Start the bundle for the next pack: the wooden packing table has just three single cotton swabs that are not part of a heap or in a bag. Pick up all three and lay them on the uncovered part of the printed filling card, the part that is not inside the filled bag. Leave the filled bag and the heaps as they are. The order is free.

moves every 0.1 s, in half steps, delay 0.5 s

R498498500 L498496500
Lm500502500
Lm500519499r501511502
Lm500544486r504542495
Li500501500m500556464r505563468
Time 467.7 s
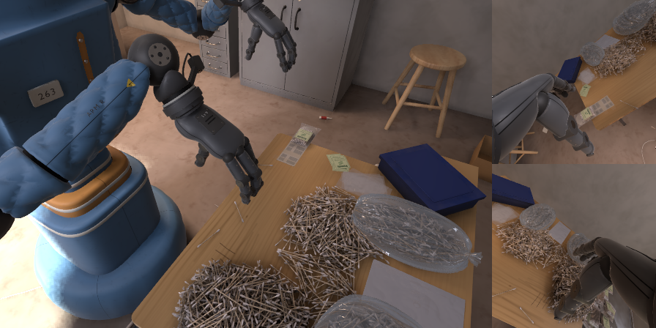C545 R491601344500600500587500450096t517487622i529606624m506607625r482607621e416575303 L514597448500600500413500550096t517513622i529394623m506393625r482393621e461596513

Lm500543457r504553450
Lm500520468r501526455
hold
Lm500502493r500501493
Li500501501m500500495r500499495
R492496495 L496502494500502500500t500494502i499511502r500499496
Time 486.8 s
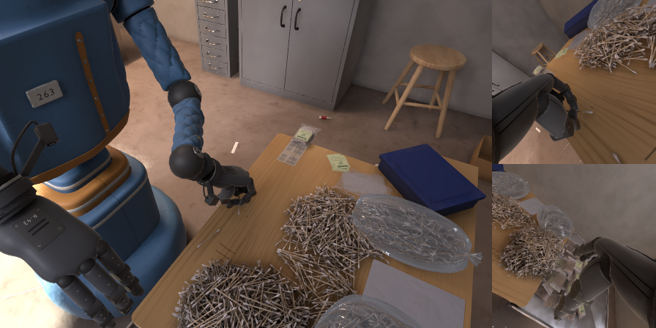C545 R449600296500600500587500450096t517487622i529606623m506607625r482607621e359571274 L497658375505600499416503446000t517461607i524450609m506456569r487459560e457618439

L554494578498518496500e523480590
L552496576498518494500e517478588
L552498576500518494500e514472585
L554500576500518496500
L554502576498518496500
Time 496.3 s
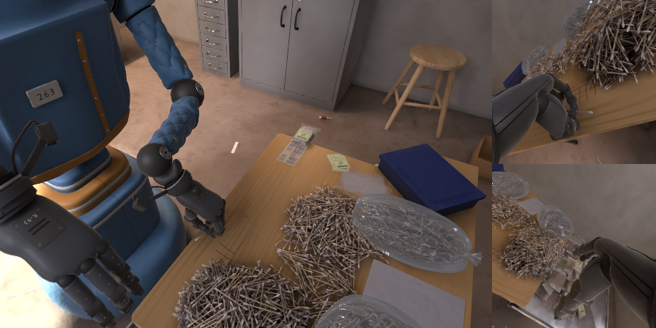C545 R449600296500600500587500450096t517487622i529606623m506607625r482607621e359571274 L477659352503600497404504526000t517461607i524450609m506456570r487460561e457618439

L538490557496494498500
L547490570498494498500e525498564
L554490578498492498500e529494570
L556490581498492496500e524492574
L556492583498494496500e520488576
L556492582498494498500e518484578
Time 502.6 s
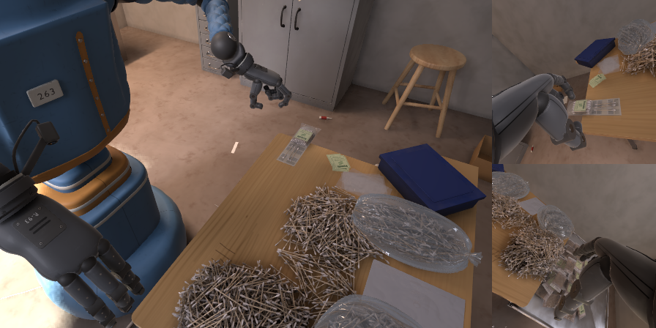C545 R450600296500600500587500450096t517487622i529606623m506607625r482607621e359571274 L518631442516598490401516499028t517484608i527423609m506456575r487460567e466574522

hold
hold
hold
hold
hold
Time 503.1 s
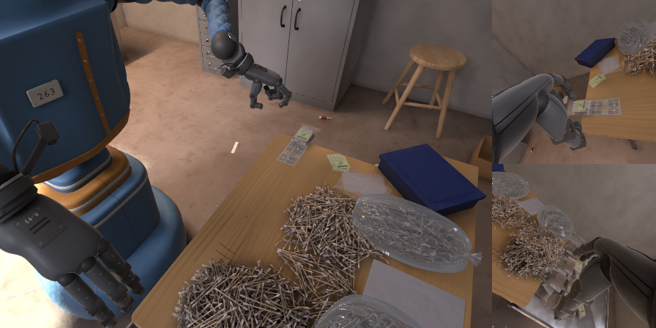C545 R450600296500600500587500450096t517487622i529606623m506607625r482607621e359571274 L518631442516598490401516499028t517484608i527423609m506456575r487460567e466574522

done
